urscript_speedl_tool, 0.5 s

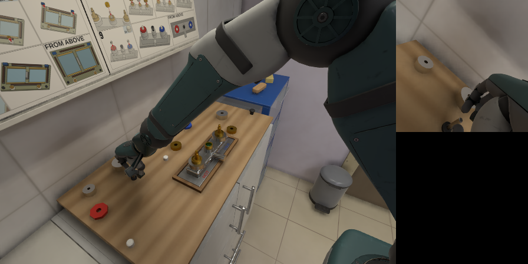R -208 468 421, -6 100 5, -82 -8 57, 12, tips 18 28 106, 18 66 107, 6 44 74. Base. Camera 553, -1 61 80, 100 2 0

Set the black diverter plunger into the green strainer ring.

speedl(in_tool([-0.001, 0.000, 0.007, 0.00, 0.00, 0.00]), a=5)
rq_move(242)
set_thumb([0.000, 0.010, -0.001])
set_index([0.000, -0.009, -0.001])
set_middle([0.000, 0.000, 0.000])
set_base([0.000, 0.000, 0.000])
